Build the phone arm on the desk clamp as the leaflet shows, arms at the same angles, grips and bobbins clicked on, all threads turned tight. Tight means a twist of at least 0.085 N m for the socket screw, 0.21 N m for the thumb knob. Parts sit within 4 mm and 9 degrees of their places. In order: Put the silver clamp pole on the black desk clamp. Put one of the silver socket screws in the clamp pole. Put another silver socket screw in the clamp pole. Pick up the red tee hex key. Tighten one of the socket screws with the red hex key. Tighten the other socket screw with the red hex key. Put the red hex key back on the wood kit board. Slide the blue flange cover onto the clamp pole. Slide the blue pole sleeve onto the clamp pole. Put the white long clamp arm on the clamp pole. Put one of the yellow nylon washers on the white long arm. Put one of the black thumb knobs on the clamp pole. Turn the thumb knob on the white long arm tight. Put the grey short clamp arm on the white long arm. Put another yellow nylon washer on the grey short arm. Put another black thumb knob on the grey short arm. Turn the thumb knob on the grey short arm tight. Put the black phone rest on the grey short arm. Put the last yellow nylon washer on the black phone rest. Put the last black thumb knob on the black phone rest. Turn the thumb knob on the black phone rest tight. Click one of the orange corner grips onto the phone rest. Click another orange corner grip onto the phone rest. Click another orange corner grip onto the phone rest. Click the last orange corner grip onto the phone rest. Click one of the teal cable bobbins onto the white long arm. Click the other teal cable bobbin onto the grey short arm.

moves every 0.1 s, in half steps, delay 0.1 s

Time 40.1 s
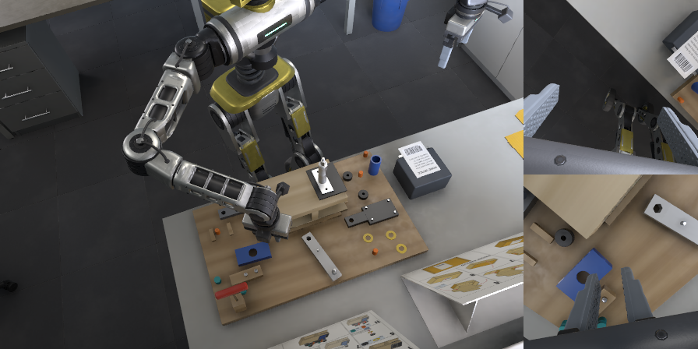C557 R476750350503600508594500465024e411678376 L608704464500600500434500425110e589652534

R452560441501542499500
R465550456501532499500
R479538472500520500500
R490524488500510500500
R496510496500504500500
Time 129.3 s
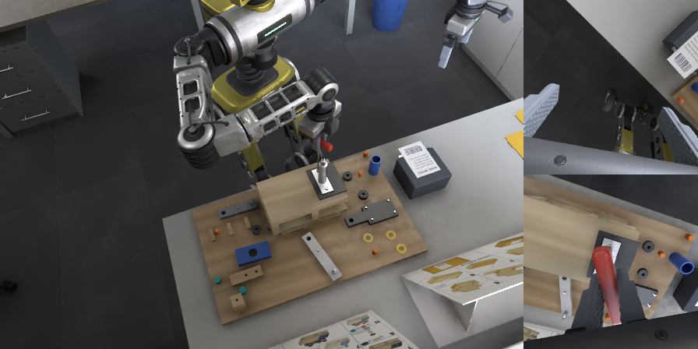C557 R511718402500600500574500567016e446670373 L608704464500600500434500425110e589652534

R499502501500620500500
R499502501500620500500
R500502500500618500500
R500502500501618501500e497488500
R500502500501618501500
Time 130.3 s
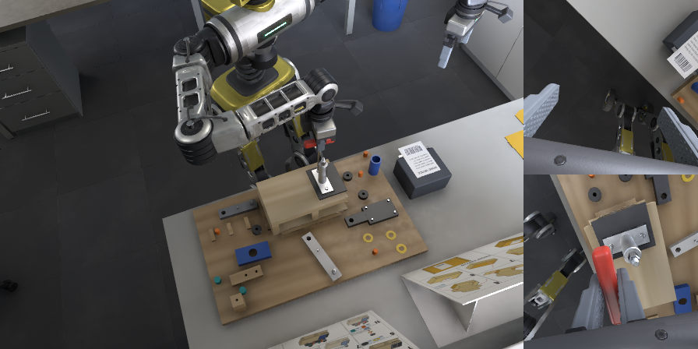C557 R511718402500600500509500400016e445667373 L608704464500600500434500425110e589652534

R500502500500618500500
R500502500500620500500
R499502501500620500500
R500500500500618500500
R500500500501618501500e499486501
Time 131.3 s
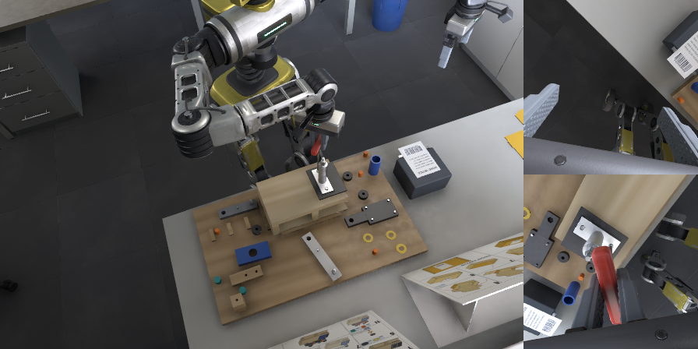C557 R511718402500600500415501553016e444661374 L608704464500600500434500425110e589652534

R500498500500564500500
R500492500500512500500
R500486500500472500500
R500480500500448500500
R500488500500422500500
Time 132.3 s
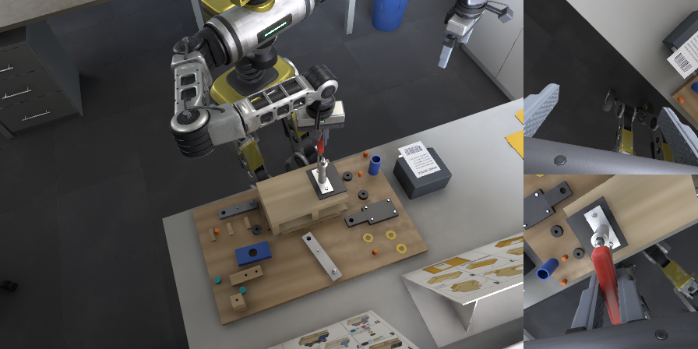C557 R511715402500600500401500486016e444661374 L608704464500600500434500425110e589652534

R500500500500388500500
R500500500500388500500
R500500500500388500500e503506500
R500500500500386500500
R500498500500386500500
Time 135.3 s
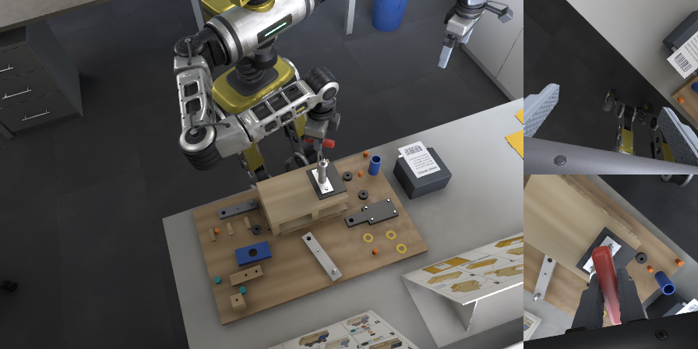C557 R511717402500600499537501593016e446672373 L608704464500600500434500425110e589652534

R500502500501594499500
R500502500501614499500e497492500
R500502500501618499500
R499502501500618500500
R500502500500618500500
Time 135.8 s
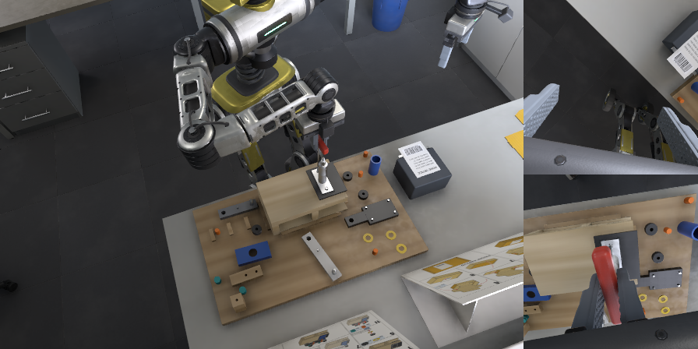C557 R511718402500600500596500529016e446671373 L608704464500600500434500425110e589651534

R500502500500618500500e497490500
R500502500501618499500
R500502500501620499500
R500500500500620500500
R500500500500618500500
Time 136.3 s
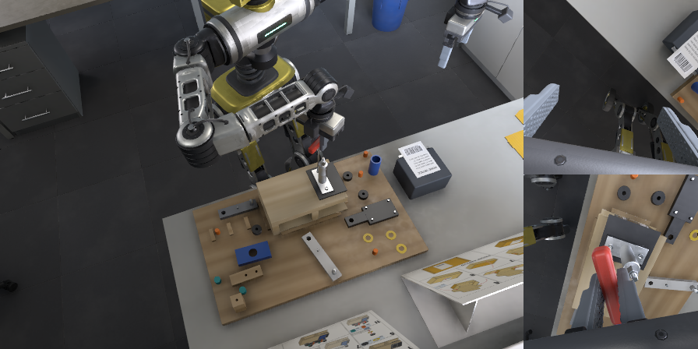C557 R511718402500600500569500427016e445669373 L608704464500600500434500425110e589652534

R500500500500618500500
R500500500500618500500e497488500
R500500500500618500500
R500500500500618500500
R499500501500620500500
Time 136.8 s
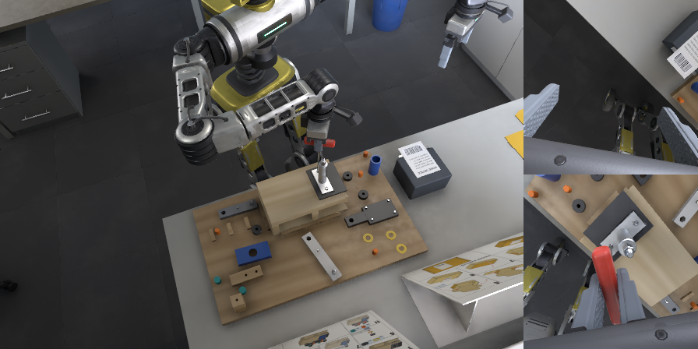C557 R511718402500600500466500406016e445667373 L608704464500600500434500425110e589652534

R499500501500620500500
R500500500500618500500e499488501
R500500500501618501500
R500500500501618501500
R499500501500618500500
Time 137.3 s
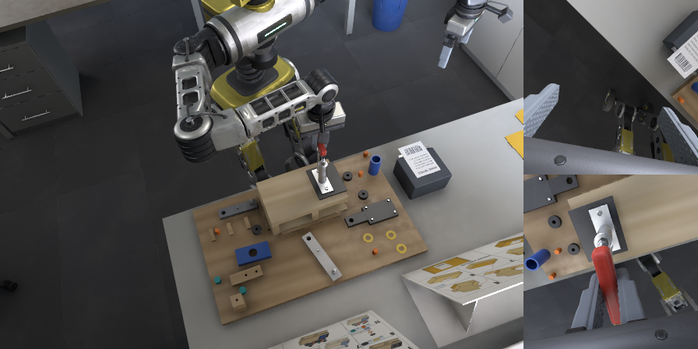C557 R511718402500600500401500488016e445665373 L608704464500600500434500425110e589652534

R499500501500618500500
R500500500501618501500e499488501
R500500500501610501500
R500496500501564501500
R499492501500512500500
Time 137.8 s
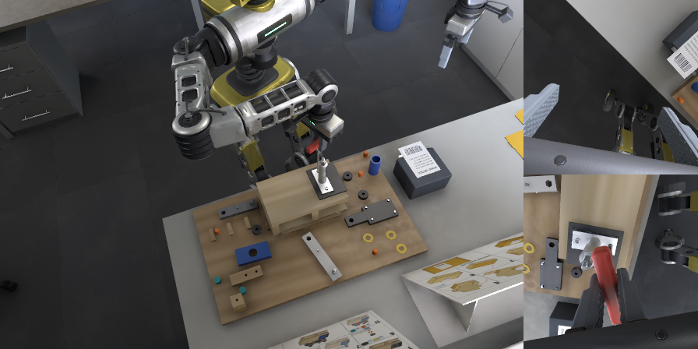C557 R511718402500600500434500575016e445662374 L608704464500600500434500425110e589652534

R500486500500474500500
R500482500500450500500
R500488500500422500500
R500496500500400500500
R500500500500390500500
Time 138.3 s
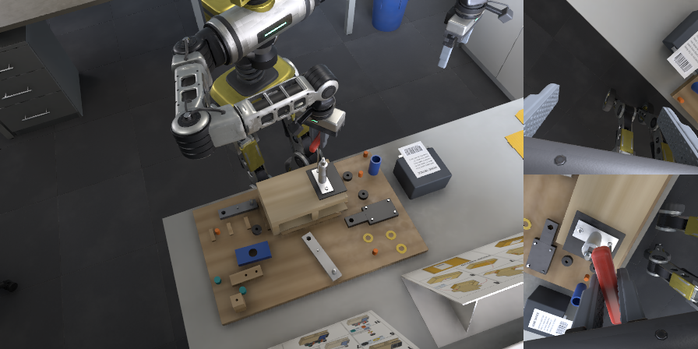C557 R511715402500600501416500554016e445662374 L608704464500600500434500425110e589652534

R500500500500388500500e503504500
R500502500500388500500
R500500500499388499500
R500500500500386500500
R500500500500386500500
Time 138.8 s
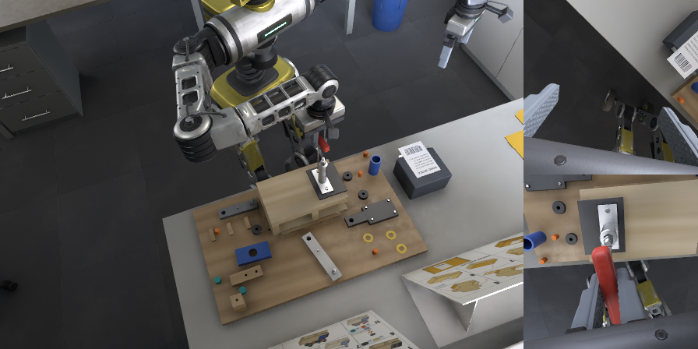C557 R511715402500600500416500446016e445664373 L608704464500600500434500425110e589652534

R500500500500388500500
R500498500500388500500
R500500500500388500500e499506499
R500502500500386500500
R500500500500386500500
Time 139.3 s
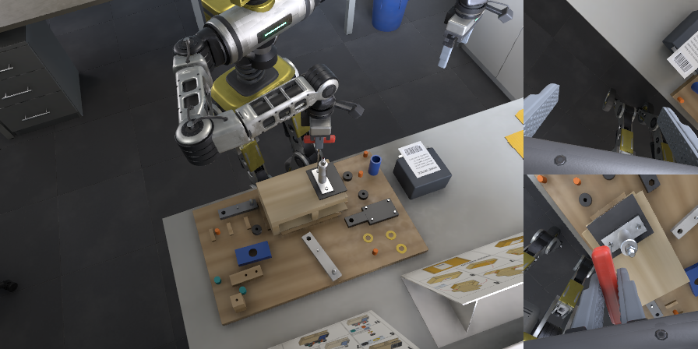C557 R511715402500600500505500400016e446667373 L608704464500600500434500425110e589652534

R500498500500388500500
R500500500500388500500
R500500500500386500500e500502500
R500500500500386500500
R500500500500388500500
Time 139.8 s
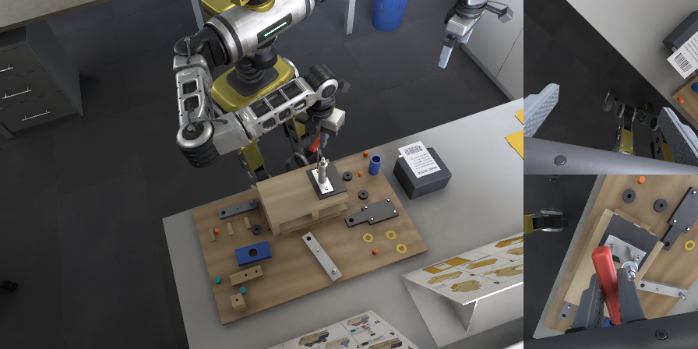C557 R511715402500600500590499456016e446669373 L608704464500600500434500425110e589652534

R500500500500388500500
R500500500500388500500
R500500500499388501500
R500500500499386501500
R500500500501386501500
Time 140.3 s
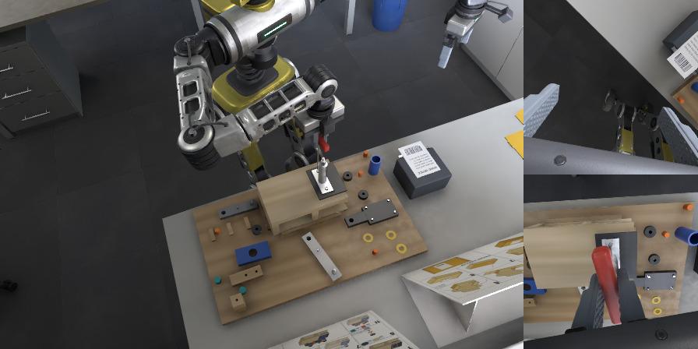C557 R511715402500600500583500556016e446671373 L608704464500600500434500425110e589652534

R500500500501394501500e500498500
R500500500500434500500
hold
R500500500500496500500
hold
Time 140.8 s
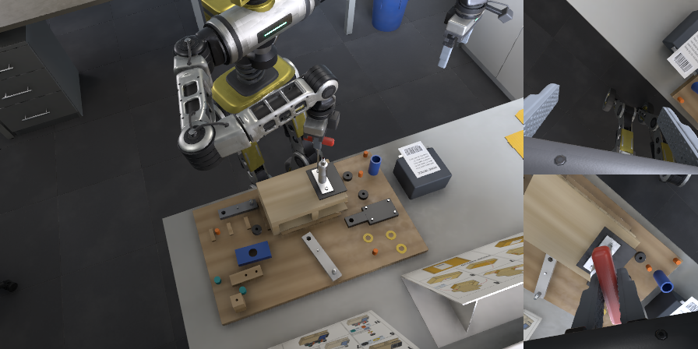C557 R511715402500600500536500593016e446672373 L608704464500600500434500425110e589652534

hold
R500502500
R501506501
R501510501
R500510500
R500508500
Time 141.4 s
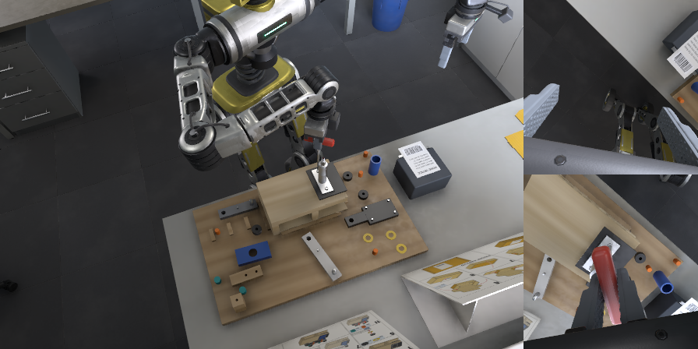C557 R511716402500600500536500593016e446672373 L608704464500600500434500425110e589652534

R500506500500508500500
R500504500500550500500
R500502500500594500500
R499502501500614500500
R499502501500618500500
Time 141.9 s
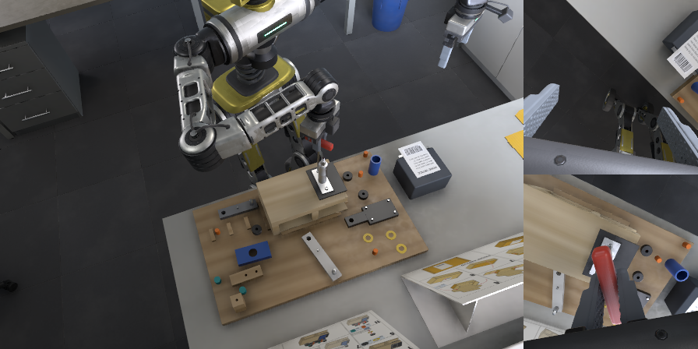C557 R511718402500600500566500575016e446673373 L608704464500600500434500425110e589652534

R499502501501618501500
R500502500501618501500
R500502500500620500500
R500502500500620500500e497488500
R499502499500618500500
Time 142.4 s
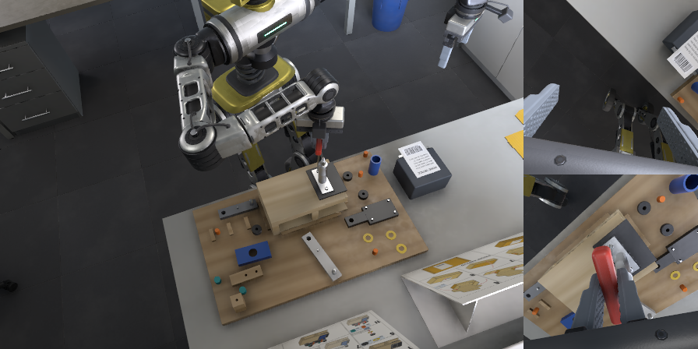C557 R511718402500600500597500475016e446672373 L608704464500600500434500425110e589652534

R499502499500618500500
R499502501500620500500
R499502501500620500500
R500500500501618501500
R500500500501618501500
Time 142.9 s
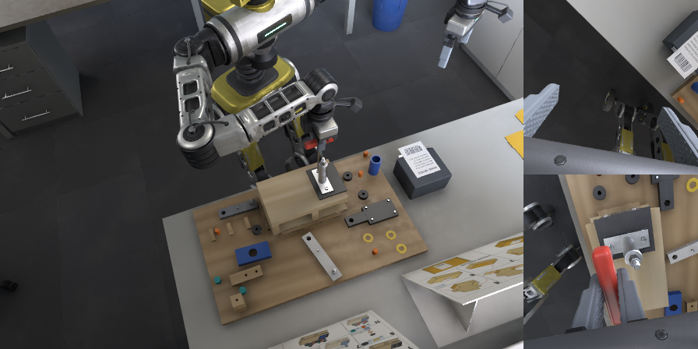C557 R511718402500600500520500402016e445670373 L608704464500600500434500425110e589652534

R500500500500620500500
R499500501500620500500e497490500
R500500500501618501500
R500500500501618501500
R500502500501618501500
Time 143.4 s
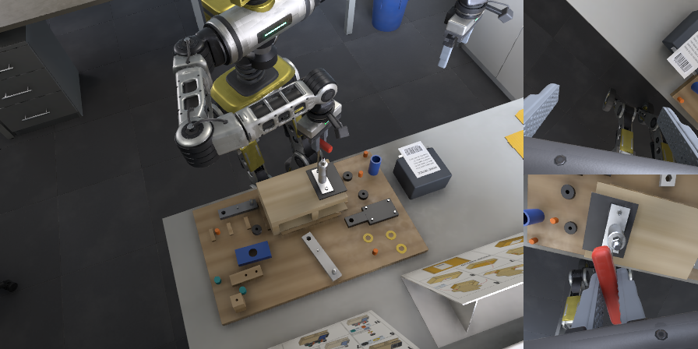C557 R511718402500600500421500438016e445668373 L608704464500600500434500425110e589652534

R499502501500618500500e499486501
R499502501500620500500
R500500500501616501500
R500500500501596501500
R500500500500574500500
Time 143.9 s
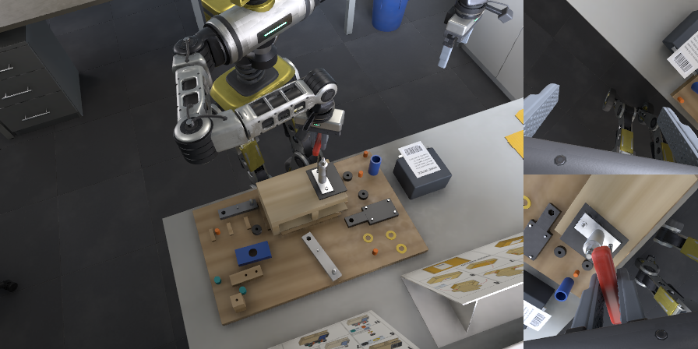C557 R511718402501600500405501532016e445666373 L608704464500600500434500425110e589652534

R500500500500562500500
R500500500500552500500e497462506
R500496500e497450509
R500492500500496500500e499466507
R500484500500468500500
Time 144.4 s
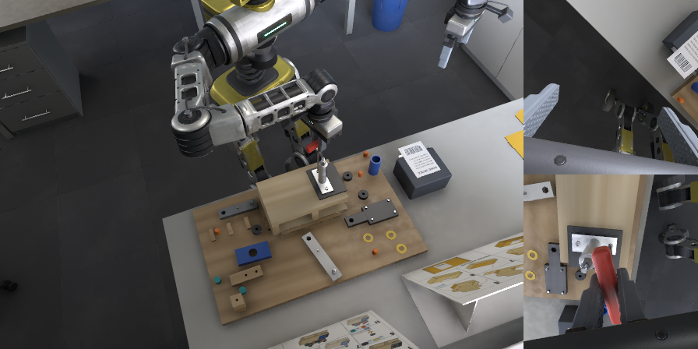C557 R511718402500600500442500581016e444660374 L608704464500600500434500425110e589652534

R500482500500446500500
R500490500500420500500
R500498500500398500500
R500500500500390500500
R500500500500388500500
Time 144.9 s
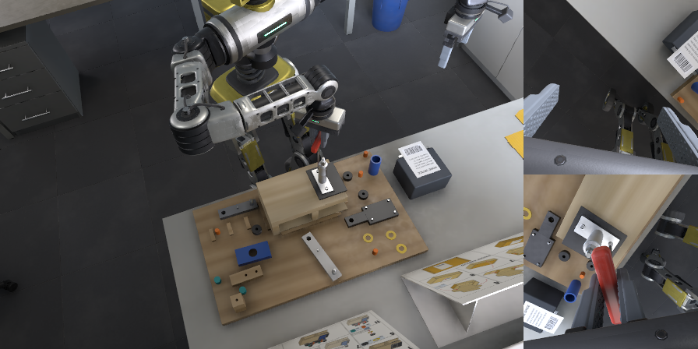C557 R511715402500600500406500535016e444659374 L608704464500600500434500425110e589652534

R500500500500388500500
R500500500500388500500e503506500
R500500500499388499500
R500498500499386499500
R500500500500386500500
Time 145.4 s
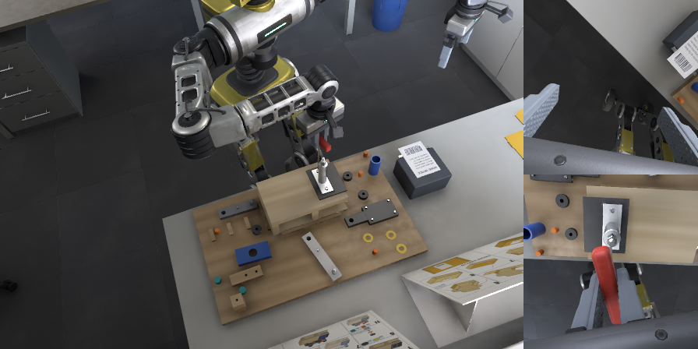C557 R511715402500600500423500436016e445662374 L608704464500600500434500425110e589652534

R500500500500388500500
R500500500500388500500
R500500500500388500500e499504499
R500500500500386500500
R500498500500386500500
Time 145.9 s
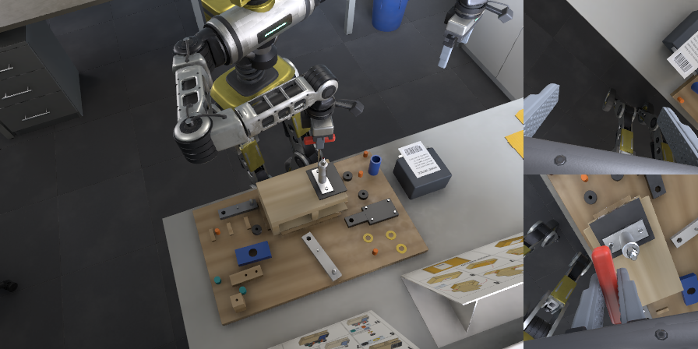C557 R511715402500600500517500401016e445665373 L608704464500600500434500425110e589652534

R500500500500388500500
R500500500500388500500
R500500500499386501500
R500500500499386501500
R500500500500388500500e500502500
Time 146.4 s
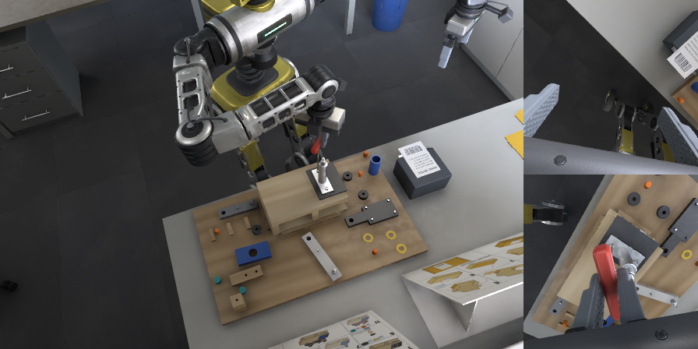C557 R511715402500600500594500467015e446668373 L608704464500600500434500425110e589652534

R500500500501388501500
R500500500500388500500
R500500500500386500500
R500500500500386500500
R500500500500398500500
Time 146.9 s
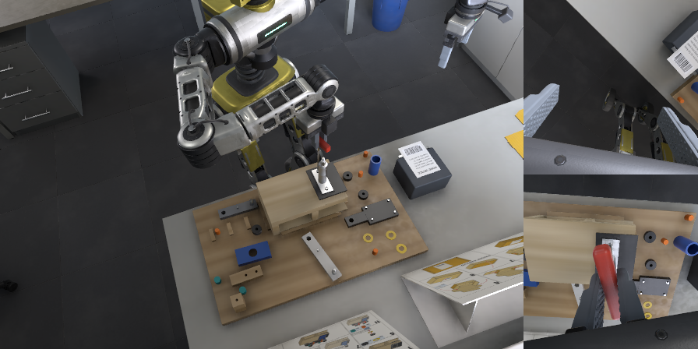C557 R511715402500600500576500565015e446670373 L608704464500600500434500425110e589652534

R500500500500440500500
R500498500500478500500
hold
R500500500
hold
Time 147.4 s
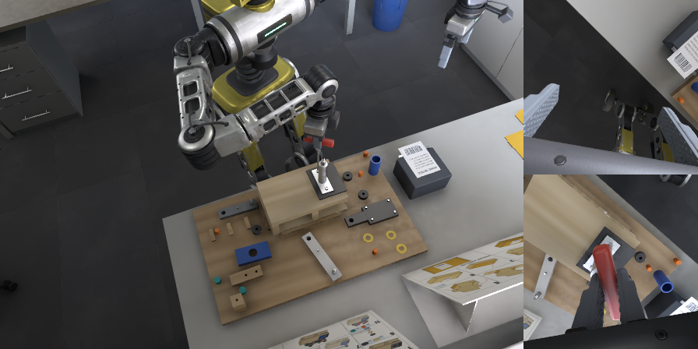C557 R511715402500600500536500593015e446671373 L608704464500600500434500425110e589652534

R501506499
R501510499
R504512498
R504514498
R506518497
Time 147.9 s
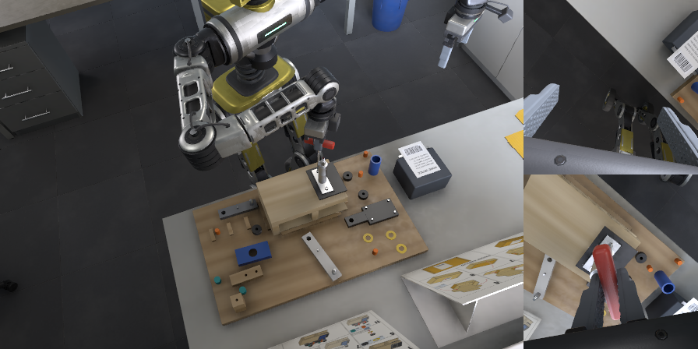C557 R512717401500600500536500593015e446672373 L608704464500600500434500425110e589652534

R504526496
R503530497e500504500
R501532499e500506500
R499526499
R497522500
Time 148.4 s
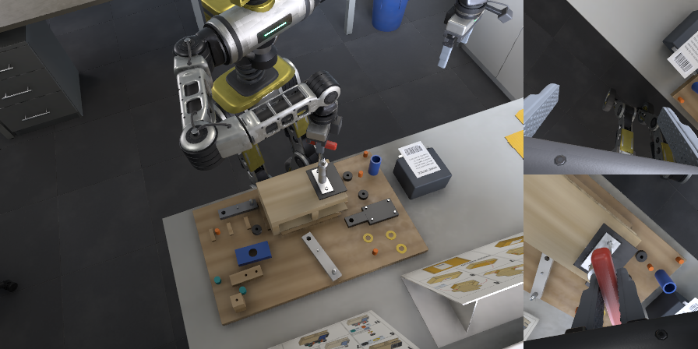C557 R513720401501600500536500593016e447672373 L608704464500600500434500425110e589652534

hold
R497516500
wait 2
R497510500
R497504500
R497498500
R497492500
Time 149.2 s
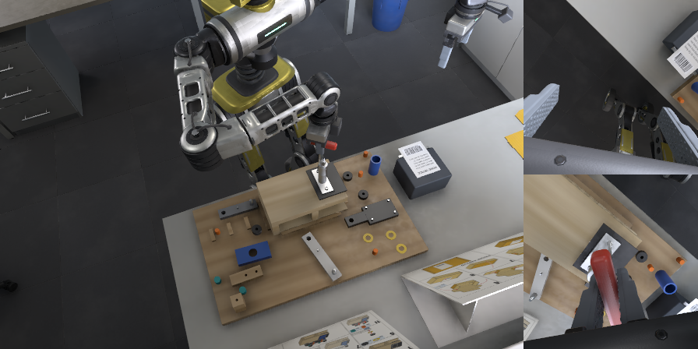C557 R513720401501600500536500593016e446673373 L608704464500600500434500425110e589652534

hold
hold
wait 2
R503500500
R503504500
R503506500
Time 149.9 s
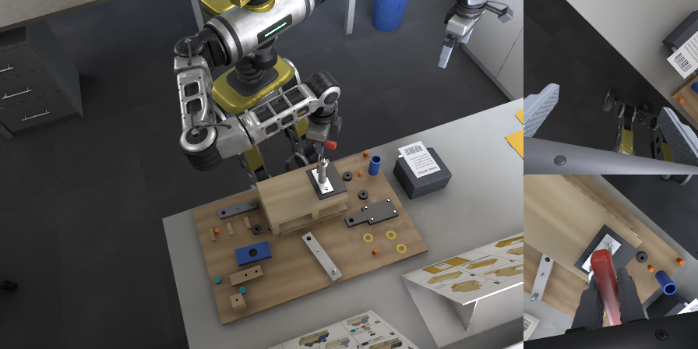C557 R513719401500600500536500593016e447672373 L608704464500600500434500425110e589652533

R501506499
R500504500500502500500
R500502500499516499500
R500502500499522499500
R500502500500490500500
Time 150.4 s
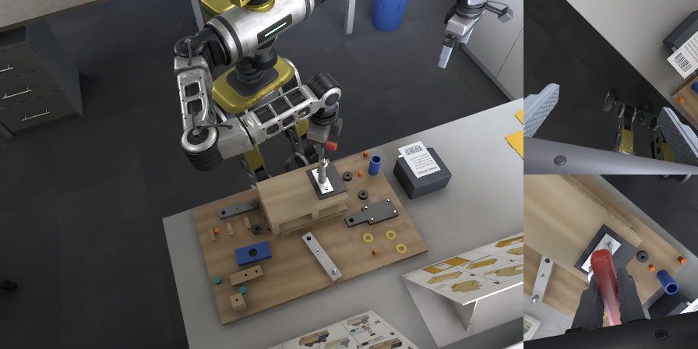C557 R513720401500600500538500592016e447673373 L608704464500600500434500425110e589652533

R500502500500454500500
R500502500500460500500
R500502497500484500500
hold
hold
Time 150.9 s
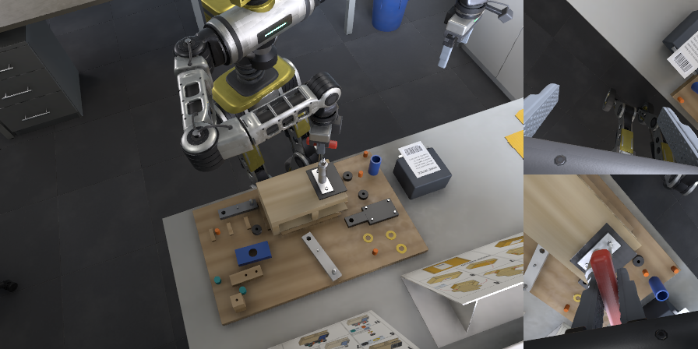C557 R513720401500600500523500597016e447673373 L608704464500600500434500425110e589652534

R500502500497516500508
R500502500499536501500
R496502502500570500500
R493502504500602500500
R492502506500618500500
